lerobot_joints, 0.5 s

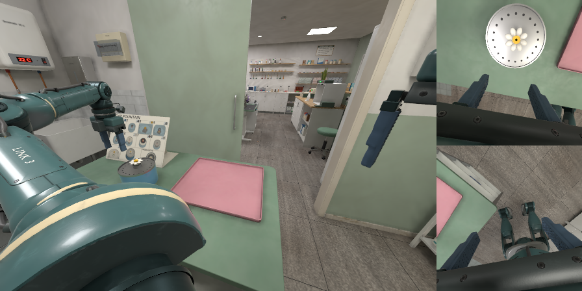R joints 143 6 -101 78 -38 97 -110, 350 33 377, 0 0 -100, 0 -100 0, 110. L joints 55 128 -63 65 110 -96 -20, 60 744 227, 0 1 -100, 59 -81 -1, 70. Torso joints 370. Base. Head 54 24. Camera 83 75 472, 53 74 -41, 81 -59 0
{"right_j1.pos": 143.0, "right_j2.pos": 6.0, "right_j3.pos": -101.1, "right_j4.pos": 78.2, "right_j5.pos": -37.7, "right_j6.pos": 97.3, "right_j7.pos": -109.6, "right_grip.pos": 100, "left_j1.pos": 54.6, "left_j2.pos": 127.7, "left_j3.pos": -63.1, "left_j4.pos": 65.2, "left_j5.pos": 109.5, "left_j6.pos": -96.3, "left_j7.pos": -20.5, "left_grip.pos": 64, "t1.pos": 370.4, "forward.pos": 0.0, "left.pos": 0.0, "turn_left.pos": 0.0, "pan.pos": 54.1, "tilt.pos": 24.5}

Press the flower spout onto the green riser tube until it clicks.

{"right_j1.pos": 143.0, "right_j2.pos": 6.0, "right_j3.pos": -101.1, "right_j4.pos": 78.3, "right_j5.pos": -37.7, "right_j6.pos": 97.2, "right_j7.pos": -109.6, "right_grip.pos": 100, "left_j1.pos": 56.0, "left_j2.pos": 130.7, "left_j3.pos": -63.8, "left_j4.pos": 68.1, "left_j5.pos": 110.0, "left_j6.pos": -97.2, "left_j7.pos": -20.4, "left_grip.pos": 64, "t1.pos": 370.3, "forward.pos": -0.1, "left.pos": -0.1, "turn_left.pos": 0.0, "pan.pos": 54.0, "tilt.pos": 24.5}
